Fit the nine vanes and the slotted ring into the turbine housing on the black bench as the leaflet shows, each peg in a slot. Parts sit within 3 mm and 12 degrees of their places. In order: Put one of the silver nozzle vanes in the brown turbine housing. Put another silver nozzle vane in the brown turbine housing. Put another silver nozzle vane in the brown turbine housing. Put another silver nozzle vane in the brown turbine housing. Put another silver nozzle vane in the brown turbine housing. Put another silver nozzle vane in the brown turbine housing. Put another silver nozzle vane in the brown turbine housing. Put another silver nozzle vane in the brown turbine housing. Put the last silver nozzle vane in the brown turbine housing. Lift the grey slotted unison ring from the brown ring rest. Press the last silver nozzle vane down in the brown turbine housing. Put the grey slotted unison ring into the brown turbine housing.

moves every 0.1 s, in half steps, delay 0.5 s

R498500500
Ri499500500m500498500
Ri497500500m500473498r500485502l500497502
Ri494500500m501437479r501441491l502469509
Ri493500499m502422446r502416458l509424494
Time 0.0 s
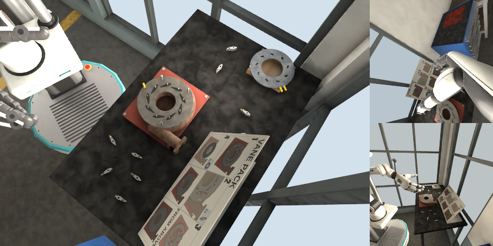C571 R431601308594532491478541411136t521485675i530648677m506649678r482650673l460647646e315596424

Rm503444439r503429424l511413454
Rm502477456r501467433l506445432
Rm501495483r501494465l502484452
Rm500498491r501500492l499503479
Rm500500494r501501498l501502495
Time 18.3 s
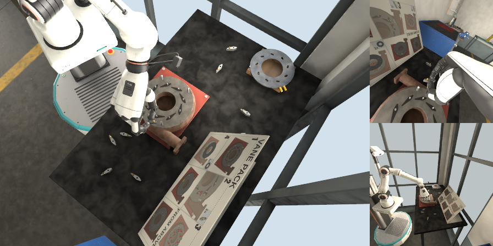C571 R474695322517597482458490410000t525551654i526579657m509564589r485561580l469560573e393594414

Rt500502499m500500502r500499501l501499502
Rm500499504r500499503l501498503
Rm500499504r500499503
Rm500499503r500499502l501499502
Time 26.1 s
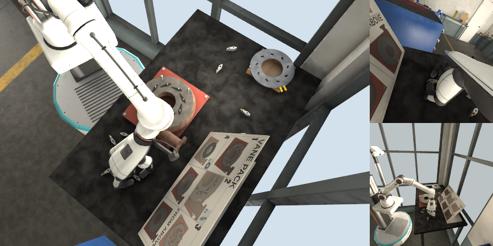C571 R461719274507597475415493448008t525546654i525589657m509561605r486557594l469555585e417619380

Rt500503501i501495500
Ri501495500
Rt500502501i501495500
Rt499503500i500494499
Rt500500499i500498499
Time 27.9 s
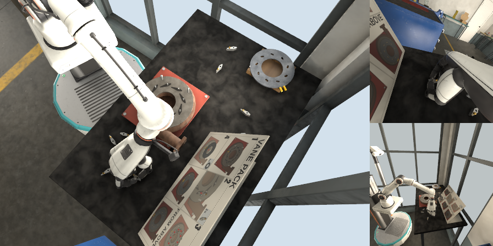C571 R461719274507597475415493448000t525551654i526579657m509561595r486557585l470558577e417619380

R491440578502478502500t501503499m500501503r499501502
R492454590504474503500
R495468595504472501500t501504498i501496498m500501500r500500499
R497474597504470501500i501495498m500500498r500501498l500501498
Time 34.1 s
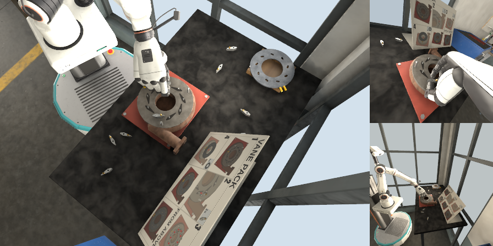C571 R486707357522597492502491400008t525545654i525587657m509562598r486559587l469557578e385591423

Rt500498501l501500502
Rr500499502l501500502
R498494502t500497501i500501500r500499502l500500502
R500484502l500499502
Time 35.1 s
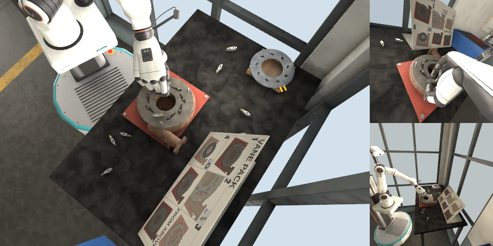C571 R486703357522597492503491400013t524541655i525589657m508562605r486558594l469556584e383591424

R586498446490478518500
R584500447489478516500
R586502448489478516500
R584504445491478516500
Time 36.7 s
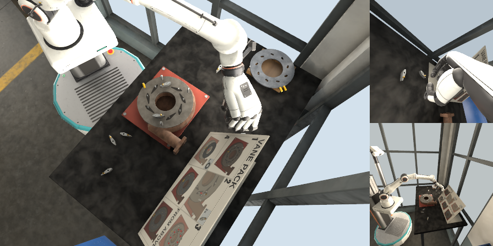C571 R547704319479595475559492420010t524545655i525589657m508562605r486557594l470555585e442635397

R498498500
hold
hold
hold
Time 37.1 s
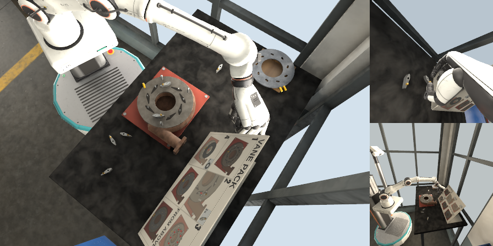C571 R551711316477594473563493422010t524545655i525589657m508562605r486557594l470555585e446642396

hold
hold
hold
hold
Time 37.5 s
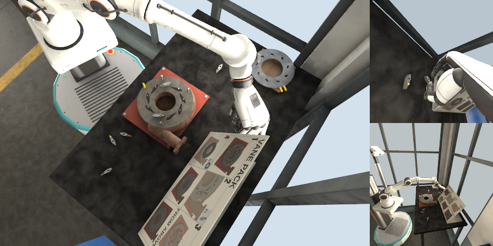C571 R551711316478594473563493423010t524545655i525589657m508562605r486557594l470555585e445642396

R496496501
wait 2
R498498502
hold
R498498500
R500504490500504500500
R502510478500508500500
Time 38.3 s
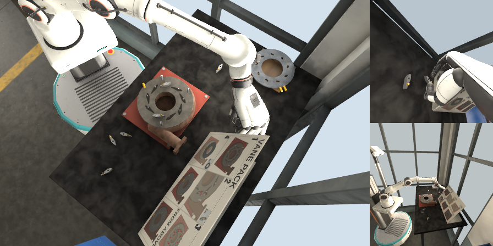C571 R551711316478594473563493423010t524545655i525589657m508562605r486557594l470555585e445641396

R502518478500506500500
R501520486500504500500
R499520496
R498520500
R498514502
R498508502
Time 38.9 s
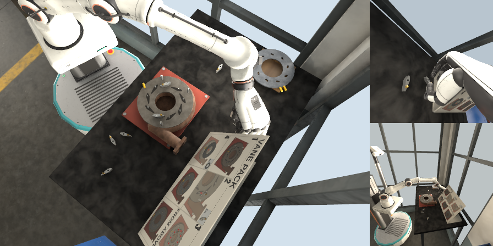C571 R552713313477594474560493420010t524545655i525589657m508562605r486557594l470555585e448649394

R498504502
hold
hold
Rt501503501i500495500
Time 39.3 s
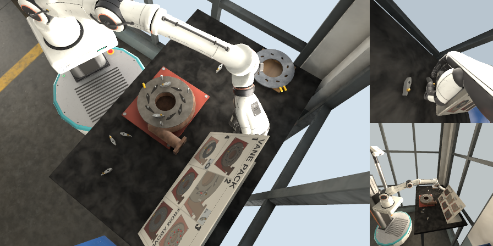C571 R552718312476594475559493419009t524545654i525589657m508562605r486557594l470555585e449653393

hold
Ri501495500
Rt501503500i501494499
Ri500495500
Rt500503500i500495500
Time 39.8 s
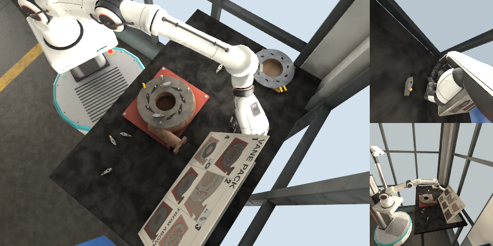C571 R552718312477594474559493420008t524545654i525588657m508562605r486557594l470555585e449652393

Rt500503500i500496500
Rt500499500i500499500
Rt501501499i501498499m500500499r500500498l500500499
Rt501503498i501496497m500500495r500500496l501500496
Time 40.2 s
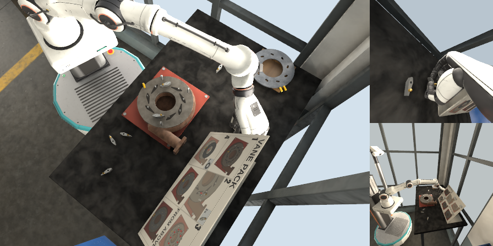C571 R552718312477594474559493420001t524549654i526581656m508562605r486557594l470555585e449653393

Rt501505498i501495497r500500496
Ri500495498m500500495r500500496l501501496
Rm500500496r500500496l501501496
Ri500496499m500500496r500500496
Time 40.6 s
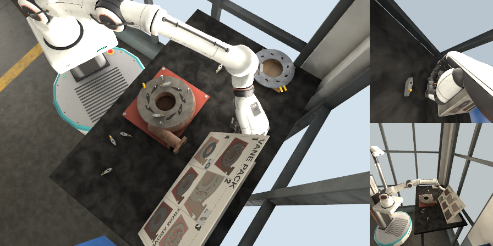C571 R552718312477594474559493420000t524550654i526580656m509562605r486557594l470555585e449653393

Rt501505499m500500496r500501496l500501497
R496496501m500500496r499501496l500501497
R496486501m500500496r499501496l500501497
R497466505t501504499m500500496r499501496l500501497
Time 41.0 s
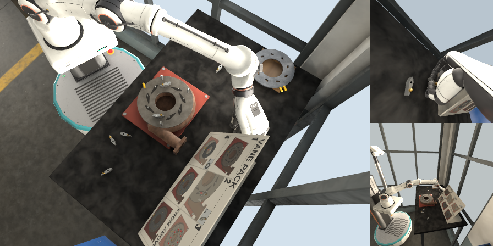C571 R552718312477594474559493420000t524551653i526578655m509562598r486557588l470556579e449653393

R501446515500502500500t501502499i500498500m500501497l500501498
R505440536500506498500m500501499r500502499l500501500
R508446565500510500500m500501501r500501501
R506450585500516500500l501500501
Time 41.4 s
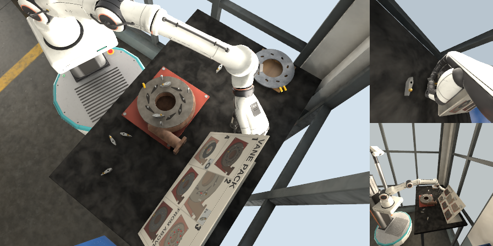C571 R552717312476594475559493420000t524551654i526579656m509562593r486558583l470558575e449652393

R500462594500518500500t501503499i501497498r500501500
R488468593502522500500t501504499i501496498m500501499r500501498l500500499
R473472595502526500500t501505498m500501498
R457478585502530500500i501495498r499501498l500501498
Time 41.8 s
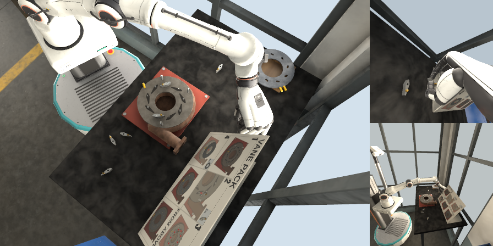C571 R554705322476594476554492416000t524551654i526579657m509563591r486559582l469559574e450650397

R437482573502534500500
R420486554502536500500t501506498i501494498m500500499
R409488539502534502500r500501499
R401490525501534504500
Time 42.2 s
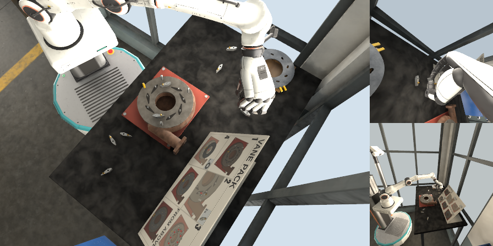C571 R552699340475595480541492409000t524551654i526579656m509564591r486560581l469559574e450643407

R398492512501534504500
R395496504503532507500
R397498496503530507500
R400498492501530506500
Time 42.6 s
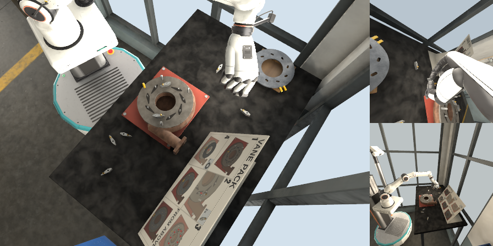C571 R537696353473595487517492402000t524551654i527578657m509564589r485561580l469560572e442628413

R404498491501526506500
R416500492503522507500
R432504493503518507500
R454506497501512506500
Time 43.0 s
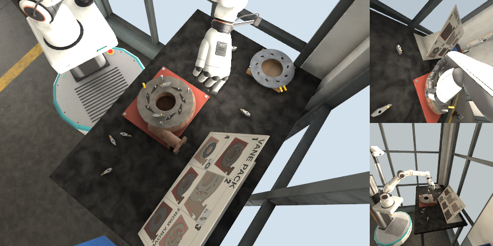C571 R512695354469595496491493401000t524551654i527578657m509564589r486561579l469560572e432616414

R472506498
R488504500
R494502501500502502500t501505498i500496498
Rt501503499i500497499
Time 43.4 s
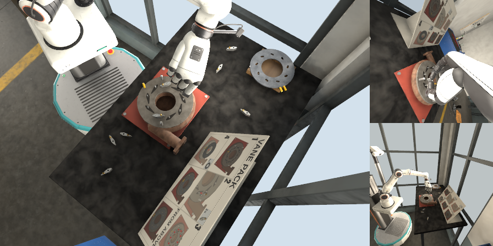C571 R497696353467594501477493403000t524551654i527578657m509564589r486561579l469560572e425610413

Ri500498499m500499502r500499502l501499502
Rm500499504r500499503l501499503
Rm500499504r500499503l501498503
Rm500500503r500499502l501499502
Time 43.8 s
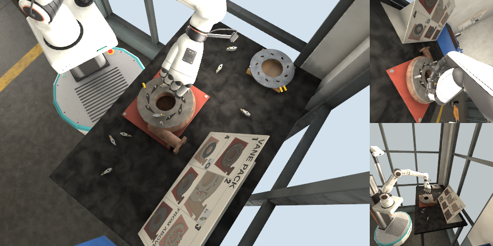C571 R494697353465594502475493404000t524551654i526578657m509564589r486561579l469560572e424609412

hold
hold
hold
hold
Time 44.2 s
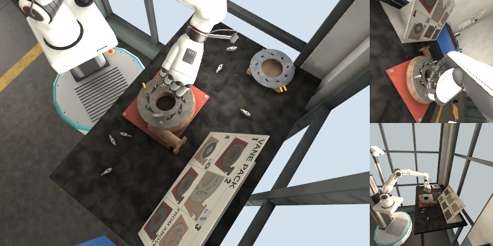C571 R494697353465594502474492404000t525551655i526579657m509563593r486560583l469558575e425609412

R500504502502494500500
R501512504502488502500
R499516504502490502500
R500518502502492502500
R498516502500496500500
R498514502
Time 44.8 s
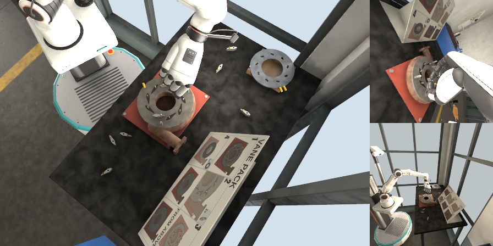C571 R494698353465594502476493403000t525551655i526579657m509563594r486559583l469558576e425609412

R498510500
R498510500
R496510501
R496510501
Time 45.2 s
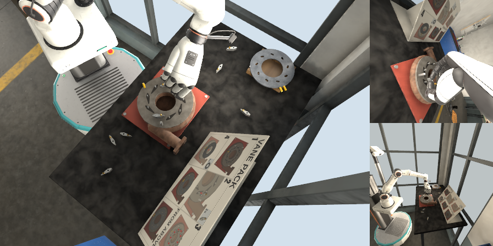C571 R494702353463593501482493402000t525551655i526579657m509563594r486559583l469558576e425610413

hold
R498502500
hold
hold
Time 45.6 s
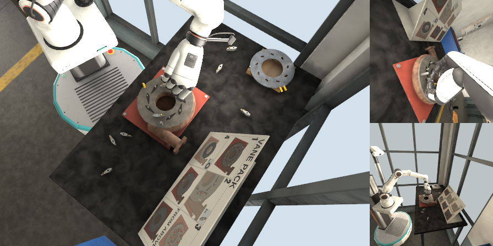C571 R494705353463593500482493402000t525551655i526579657m509563594r486559583l469558576e426610413

hold
Rt500501499i500498499
Rt500500499i500499500
Rt500499500i500501500
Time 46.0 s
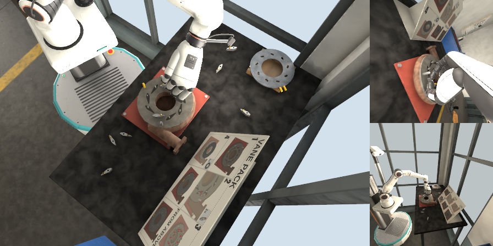C571 R495706353463593500482493402000t525551655i526579657m509563594r486559583l469558576e426610412

Rt500499500i500502500
Rt501498500i500503500
Rt500497500i499503500
Rt500495500i499506500m500500503r500499503l500499502
Rt499498500r500498507l500498506
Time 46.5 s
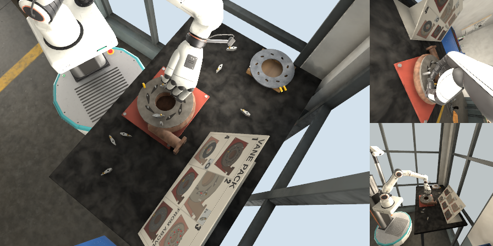C571 R495706353463593500482493402000t524550654i526579657m509563594r486559583l469558576e426610412

Ri500503499m500500503
Rt500501500m500500503r500499506l501499505
Rm500500503
Rm500500503r500500503l501500502
